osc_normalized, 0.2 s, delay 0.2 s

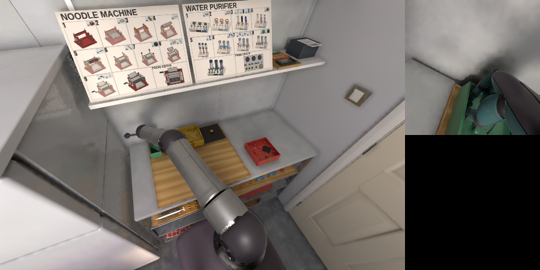R 790 220 877, 1 -2 -100, 99 -15 1, 4, tips 15 32 124, 16 59 126, 7 43 68, -10 41 61, -22 40 55. Base. Camera 18 128 1697, 63 -23 -74, -34 -94 0

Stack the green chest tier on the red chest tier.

[-0.001, 0.002, 0.172, 0.000, 0.000, 0.000, 0.75, 0.000, 0.007, 0.000, 0.000, 0.000, 0.000, 0.000, -0.001, 0.006, 0.000, 0.000, 0.000, 0.000, 0.000, 0.000, 0.000, 0.000, 0.000]
